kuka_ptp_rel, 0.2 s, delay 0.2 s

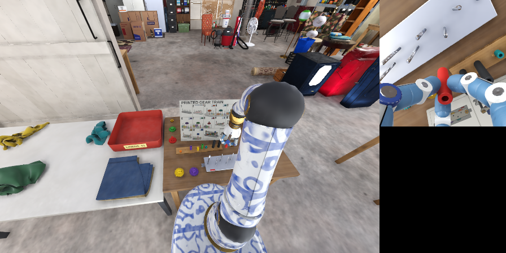R joints 13 18 -7 118 3 45 -48, 428 -130 168, 0 0 -100, 90 43 0, 10, tips 0 -11 146, 12 7 146, -12 7 146. Torso joints 595. Base. Camera 19 142 779, 67 -8 -73, -11 -99 0

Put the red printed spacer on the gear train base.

PTP_REL {A1 4.19, A2 1.04, A3 -1.53, A4 -1.56, A5 1.01, A6 0.44, A7 -3.26}
GRIP(0.0)
